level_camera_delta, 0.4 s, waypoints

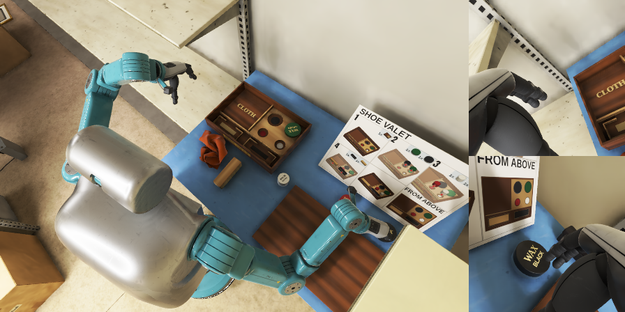R 360 916 120, 10 99 11, 90 -5 -42, 84, tips 15 -3 124, 21 96 125, 4 96 125. L -250 661 562, 0 100 0, -47 0 -88, 96, tips 15 12 123, 21 -106 124, 4 -106 125. Base. Camera 987, -10 91 41, 99 11 0

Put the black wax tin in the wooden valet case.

R577513488506535503499t500500500i500500500m500500500 L500500500 B500500500
